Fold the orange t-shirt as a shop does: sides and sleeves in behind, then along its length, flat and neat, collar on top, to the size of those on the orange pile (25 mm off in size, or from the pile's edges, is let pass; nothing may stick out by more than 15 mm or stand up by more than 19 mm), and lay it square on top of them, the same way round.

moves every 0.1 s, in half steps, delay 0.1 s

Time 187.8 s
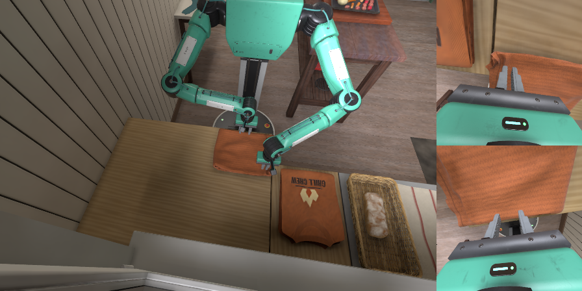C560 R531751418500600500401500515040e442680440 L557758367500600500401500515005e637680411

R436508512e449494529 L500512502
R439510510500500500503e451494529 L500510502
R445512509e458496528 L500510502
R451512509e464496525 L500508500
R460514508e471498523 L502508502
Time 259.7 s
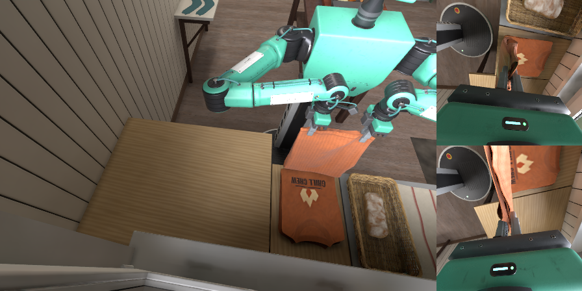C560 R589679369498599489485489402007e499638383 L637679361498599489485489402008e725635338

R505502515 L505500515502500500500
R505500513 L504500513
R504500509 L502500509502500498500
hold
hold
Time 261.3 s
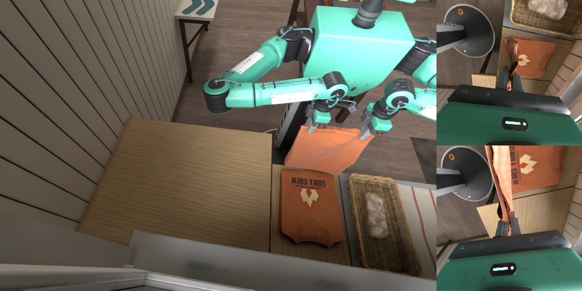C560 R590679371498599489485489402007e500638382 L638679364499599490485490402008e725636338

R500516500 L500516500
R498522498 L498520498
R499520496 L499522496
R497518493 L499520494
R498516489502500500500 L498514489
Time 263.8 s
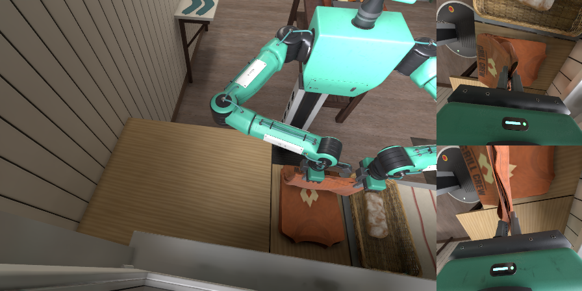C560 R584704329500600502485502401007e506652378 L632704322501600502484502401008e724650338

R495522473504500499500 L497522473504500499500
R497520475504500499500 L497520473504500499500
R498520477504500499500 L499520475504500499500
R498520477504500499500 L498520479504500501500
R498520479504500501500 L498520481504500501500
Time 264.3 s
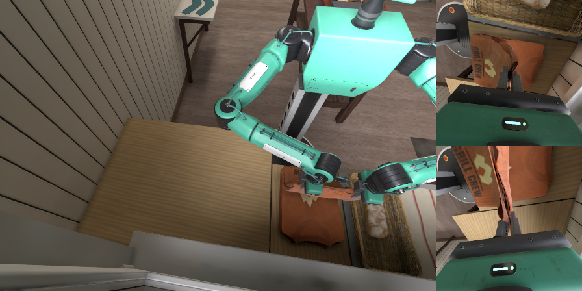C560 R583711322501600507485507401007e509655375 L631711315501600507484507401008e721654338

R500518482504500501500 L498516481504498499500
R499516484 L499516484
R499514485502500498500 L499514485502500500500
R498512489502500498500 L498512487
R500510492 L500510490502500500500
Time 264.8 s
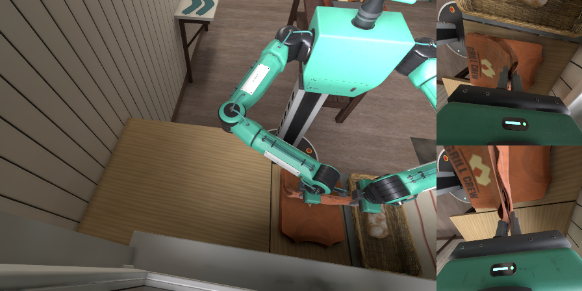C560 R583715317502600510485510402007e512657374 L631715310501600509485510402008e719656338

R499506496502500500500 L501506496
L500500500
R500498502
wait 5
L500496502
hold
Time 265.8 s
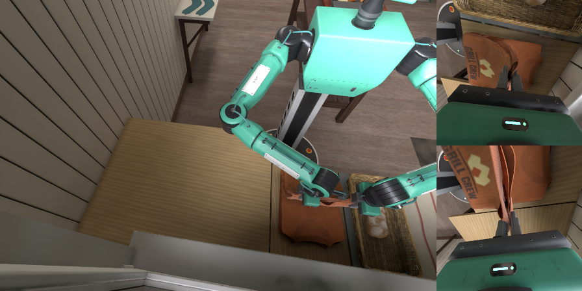C560 R583717316501599510485511402007e513658373 L631717309501599510485510402008e718656337

hold
L502498502
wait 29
R500502498 L500502498502500498500
R499508494502500500500 L499508494504500499500
R500512492504500499500 L500512492
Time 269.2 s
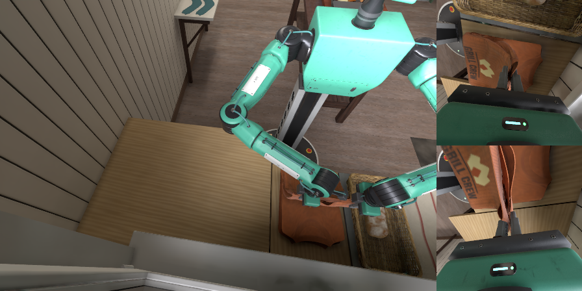C560 R583717315501599511485511402007e514658373 L631717308502599511485511402008e716657337

R500512490504500499500 L500512490504500501500
R500514488504500499500 L500514488504500499500
R500516488504500499500 L498516487504500499500
R498518487504500499500 L498518487504500499500
R499518485504500501500 L499520485504500499500e476504495
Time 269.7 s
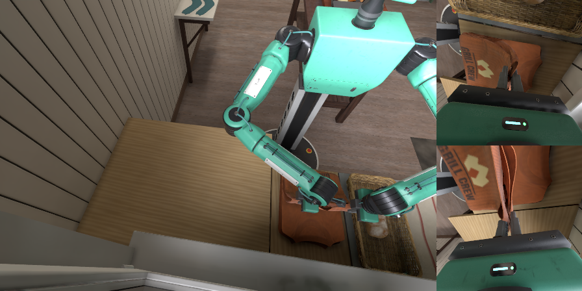C560 R582722312503599515485515402007e517661371 L630721304502599515485515402008e713659337

R499520485506500501500e525504487 L499522485504500499500
R499524485506500499500e525504487 L499522484506500499500
R499524484506500499500e527510489 L501524484506500499500
R499526484506500499500 L499524484506500499500
R499526485506500499500 L499526485506500499500
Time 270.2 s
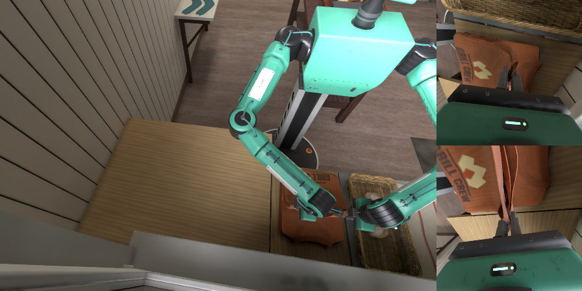C560 R582728307503598520485520403007e523663368 L630728299503598520485520403008e707662336

R498528487504500499500 L499528485506500499500
R499528485504500499500 L498528487504500499500
R499528485506500499500 L498526487504500499500
R498528487506500499500 L501528486504500499500
R500528490504500499500 L500528488506500499500
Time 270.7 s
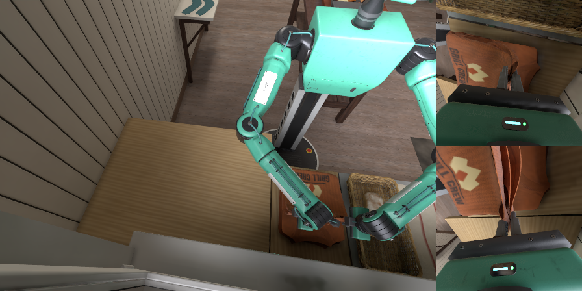C560 R581736303504597525486525404007e529666366 L629736296504597525485525404008e702665337

R500526490504500499500 L500528490
R500526490504500501500 L500526490504500499500
R498524491504500501500 L500524490504500499500
R500524492504500499500 L498524491504500499500
R498522491504500499500 L500522492504500501500
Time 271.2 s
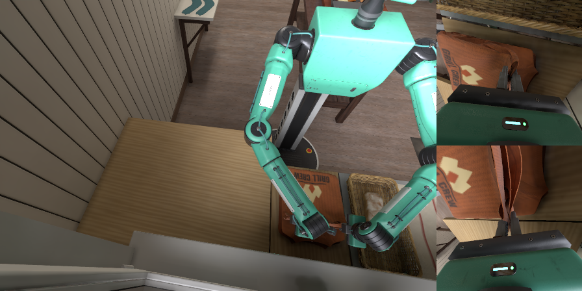C560 R581744299504595529486530406007e537670364 L629744292505595530485530406008e694669337

R499520494504500501500 L500520492504500501500
R499518494504500501500 L499518494
R499516496 L499516496502500498500
R500512498502500498500 L501512496
R500510498 L500510498
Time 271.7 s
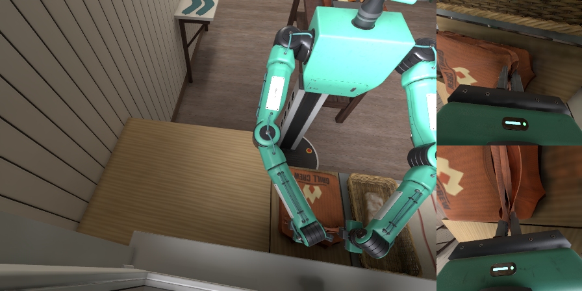C560 R581750296505594533486533407007e545673363 L628750289505594533486533407008e687672338

R500506500
L502500502
hold
hold
hold
L502498502502500500500
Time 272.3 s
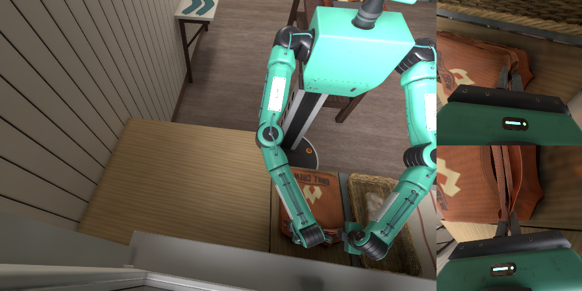C560 R580752296505594534486534407007e548674362 L628751288505594533486534407008e685673339

hold
hold
L501496504
hold
hold
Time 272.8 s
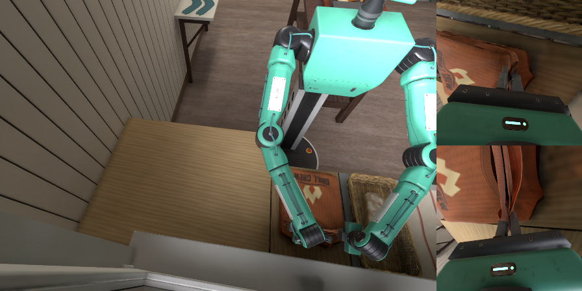C560 R580752296505594533486534407007e547673362 L628751288505594534486534407008e684673339

hold
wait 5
R500498502500500500509 L500498502500500500510
R500498500500500500523 L500498498498500500522
R499496496 L499496496
R497494493496500501514 L499496494496500499515
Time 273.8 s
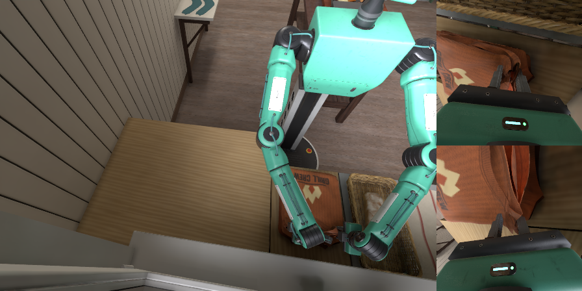C560 R580752295505594534486534407030e549673362 L628751287505594533486534407030e683673339

R498494491491500502500 L500496490492500500500
R498496489487500502514 L500494488487500502514
R499496485481500502500 L498494487483500503500
R499496484479500504510e479488502 L497494485479500504510e521490496
R498494481475500503500e475488503 L498494481475500505500e528488493
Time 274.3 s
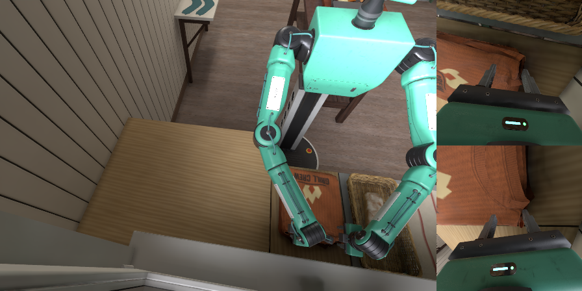C560 R580751290503598521486521403068e544672363 L627751283504598521485521403068e688671338

R496494479473500503500 L498494479473500505500
R496496481473500503500 L498496479473500505500
R498498481473500505500 L496498481473500505500
R496498481473500505500 L498498481473500503500
R498496481473500503492 L497496483473500503492
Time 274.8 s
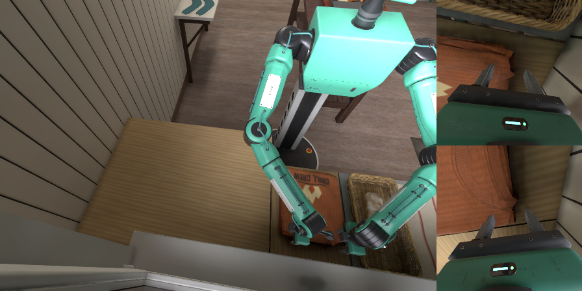C560 R579751285499600498485498401068e536670365 L627750278500600498485498401068e696669337

R497492485475502503500 L499492485477500504500
R498486489479500502489 L498486489481500504496
R499474496483500503500 L499472494483500503500
R500460502487500502496 L500460502485500501496
R500448510492500500500e477472502 L502448511489500502500e522472494
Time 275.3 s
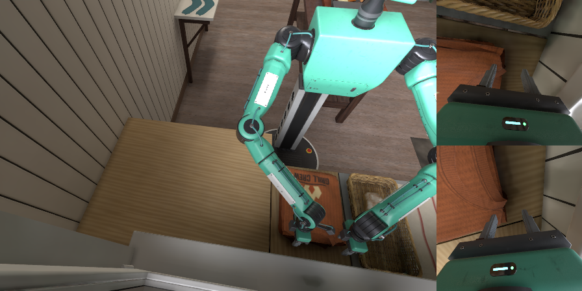C560 R578745281497597477485477404052e527668368 L626745274497597477485477404052e704666337

R503438517494500501500 L502440519e524466495
R503428527498500502500 L505428525
R505422536504500501500 L505422536504500499500
R506422540508500500500 L506422542506500499500
R507430544509500498500 L505430546508500500497
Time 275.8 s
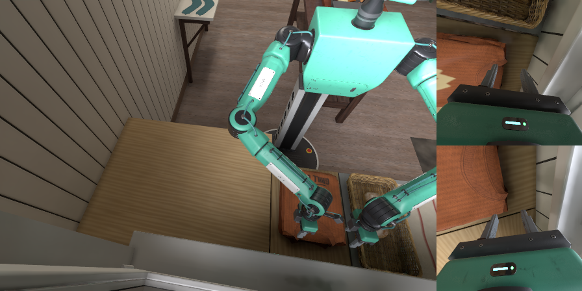C560 R579728287496597476485476404052e520660369 L627728280497597476485476404052e711658336

R507440546511500498500 L507440546511500498497
R505452546511500498500 L505452544511500498500
R504472529 L504472529
L502490511
hold
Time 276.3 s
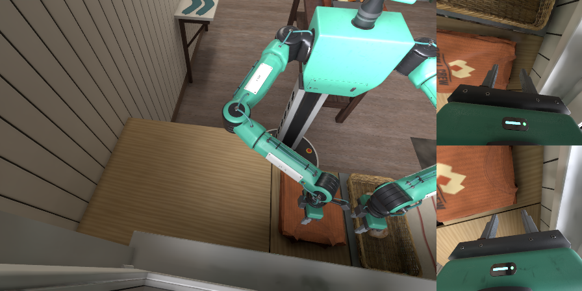C560 R581716297498598482485482403052e515654371 L629716290497598482485482403049e716652336

hold
R500498502
hold
hold
hold
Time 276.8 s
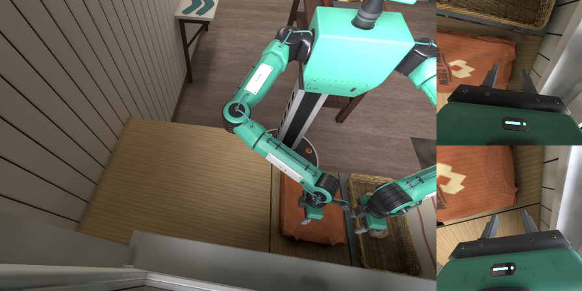C560 R580717297498598483485483403052e515654371 L628716290497598483485482403049e716652336

hold
R502496511502500500500e502494498 L502496511502500500504e496494497
R504496521502500500507e500492498 L504496521502500498510
R504494529502500500500 L504494529502500498500
R505492536504500499507 L503494535504500499506
R505492538506500499500 L505492538506500499500
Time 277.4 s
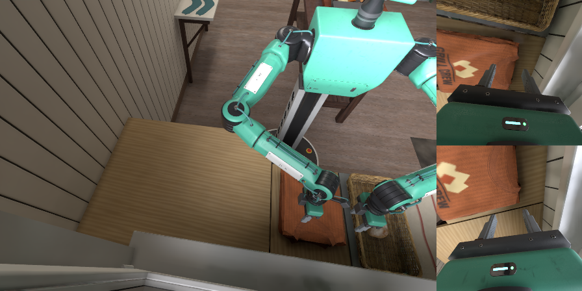C560 R581716301498599485485484402065e513652372 L629716294498599484485484402065e718651337

R506494540506500499507 L506494542506500499508
R507492544506500499500 L507494544506500499500
R507492548506500499508 L507492548506500499508
R507492548506500499500 L506490550506500499500
R506492550506500499508 L506492550508500500507
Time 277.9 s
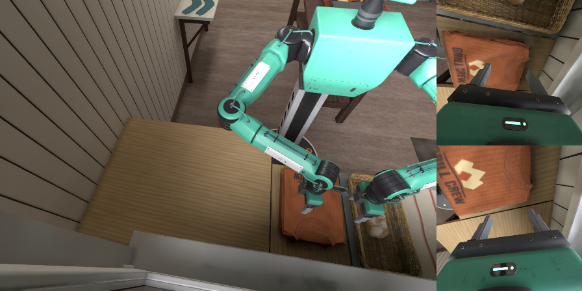C560 R583715311498599490485489402081e510653374 L631714304499599489485489402081e721651337

R506492550506500499500 L507492548508500500500
R509492549506500499506 L509492549506500499507e508494502
R507492544508500500500e493496505 L507492546506500499500
R506492542506500499506e493492505 L506492542506500499505
R506492540506500499500 L505494538506500499500
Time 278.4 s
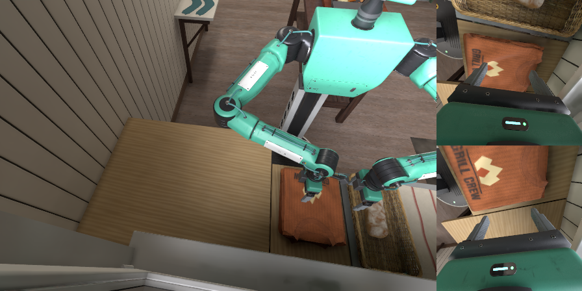C560 R585713324499600495485495401095e507652377 L633713317500600496485495401095e725650338

R505494536506500499503 L505496536504502499504
R504494529 L504494529504500499500
R504496523502500498500 L503494525
R501496515 L503496515502500500500
R501498506
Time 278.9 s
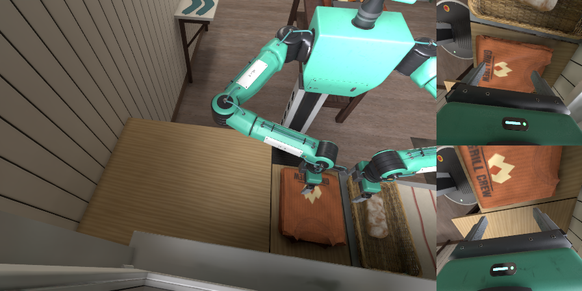C560 R586712332500600499485499401104e505652378 L634711325500600499485500401104e726650339

hold
hold
R500504510500500500495 L498506508500496500495
R502510521500500500488 L495514513500492500487
R502516529 L493520515500488500500
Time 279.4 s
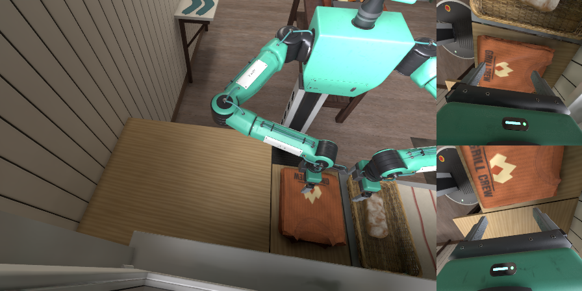C560 R586712334500600500485500401094e504653379 L634712326500600500487500401092e726651339

R502520531500500500492 L493522515500486500491
R502524531 L495526515500486500500
R504526533500500500490 L495530517500484500490
R503528535 L492534519500482500500
R503532535500500500489 L490536518500480500488
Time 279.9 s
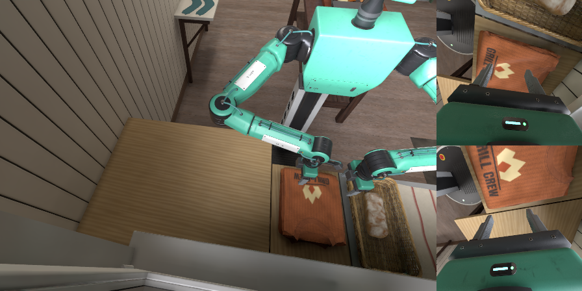C560 R587719342500600500485500401074e503657381 L632720330500600500501500400072e725656339

R501536535 L490538518500480500500
R501538535500500500488 L493540517500478500488
R502540533 L493542515500478500500
R500542529500500500489 L493542515500478500490
R499544526e501518506 L491544513500480500500
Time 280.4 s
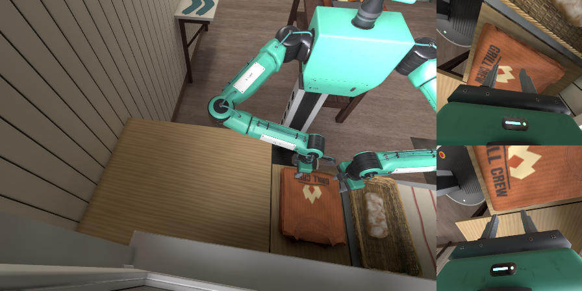C560 R587728350500600500485500401051e501662384 L630730333500600500519500402048e722662340

R499544524500500500495 L492542511498486500496
R497544524 L492544511498492500500
R498544522500500500496 L492542511500498500496e485518501
R496546518 L494542509
R498544512 L497538505
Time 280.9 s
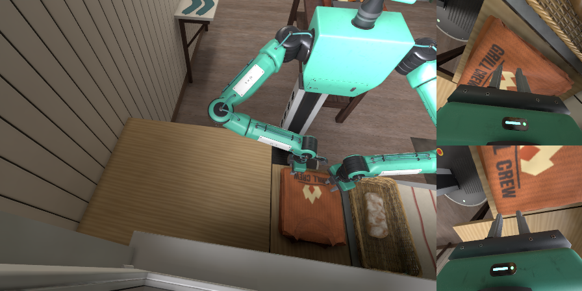C560 R587741356500600500485500401031e501668387 L627742336500600500530500404030e719669341

R501542506 L499536504
R501540504 L502534502
R500534502 L502530500
R502530502 L502528500
R502526500500500500497 L502524502
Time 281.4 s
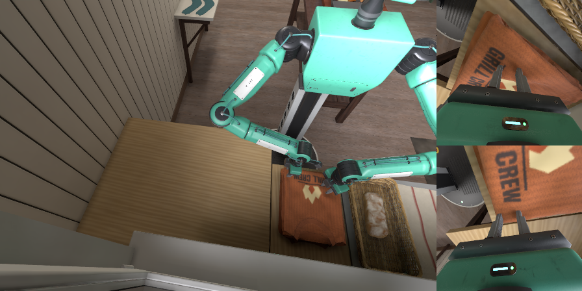C560 R586753357500600500485500401031e502674388 L627752337500600500529500404030e717674342

R502522502500500500509 L500520502
R502512502 L500510502
hold
R500504502
hold
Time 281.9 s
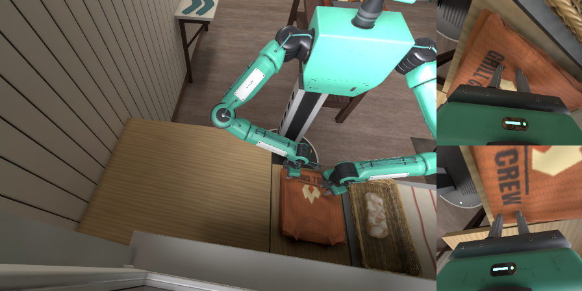C560 R586757357500600500485500401030e503676388 L627756337500600500529500404030e717676343

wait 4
R500500502 L502500502
R500484502 L502486500
R500466502 L502468498
R500452498e496472491 L504454491
R500444492 L508450481
R497440483 L515460464
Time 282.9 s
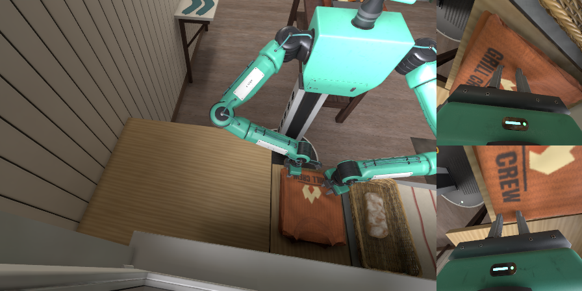C560 R586749357500600500485500401030e501671387 L627749335500600500529500404030e719672342

R496440477 L520476449e511478496
R495442473 L522494443e507484497
R494442468 L519512447e500494498
R490442467 L513528464
R490440467 L507538483
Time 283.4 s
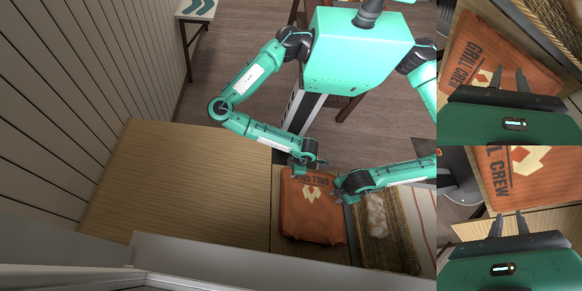C560 R585735350500600500485500401030e501664386 L631747323500600501529501404030e720669341

R492442470 L505540497
R492442470 L502534502
R492448470 L502524502
R492454470 L500514502
R495472483 L500508502
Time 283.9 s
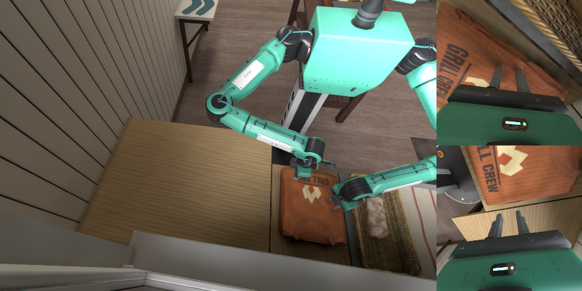C560 R582720341500600500485500401030e500656384 L632756320500600501529500404030e719673342

R499490496
hold
hold
L500486502
L500468500
